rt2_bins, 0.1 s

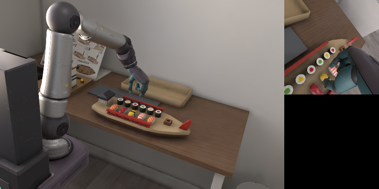R 481 -101 146, -6 15 -99, 35 -92 -16, 18, tips 15 24 125, 15 70 126, 6 43 74, -10 41 66, -21 39 60. Base. Camera -534 -589 721, 81 37 -46, 46 -88 10

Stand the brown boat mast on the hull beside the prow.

0 132 146 133 126 128 142 209 128 128 128 128 128 128 128 128 128 128 128 128 128 128 128 128 128 128
